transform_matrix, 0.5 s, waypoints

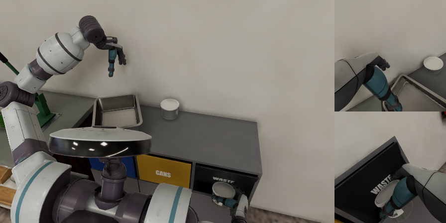R 475 -377 758, 64 64 -42, 71 -71 0, 103, tips 22 -2 155, 29 125 155, 5 118 155. L 735 252 1246, 0 0 -100, -100 0 0, 119, tips 21 14 152, 30 -130 154, 6 -130 154. Camera -163 -262 1721, 77 21 -61, 26 -97 -1
right matrix: 0.298 0.706 0.643 0.475 0.290 -0.708 0.643 -0.377 0.909 -0.005 -0.416 0.758; gripper: 0.103; thumb: 0.022 -0.002 0.155; index: 0.029 0.125 0.155; middle: 0.005 0.118 0.155
left matrix: 0.001 -1.000 0.001 0.735 -1.000 -0.001 0.001 0.252 -0.001 -0.001 -1.000 1.246; gripper: 0.119; thumb: 0.021 0.014 0.152; index: 0.030 -0.130 0.154; middle: 0.006 -0.130 0.154

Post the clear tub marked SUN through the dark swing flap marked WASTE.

right matrix: 0.306 0.639 0.705 0.563 0.259 -0.769 0.585 -0.358 0.916 0.003 -0.401 0.753; gripper: 0.088; thumb: 0.021 0.011 0.157; index: 0.027 0.121 0.156; middle: 0.007 0.106 0.155
left matrix: 0.000 -1.000 -0.001 0.736 -1.000 0.000 0.000 0.252 0.000 0.001 -1.000 1.245
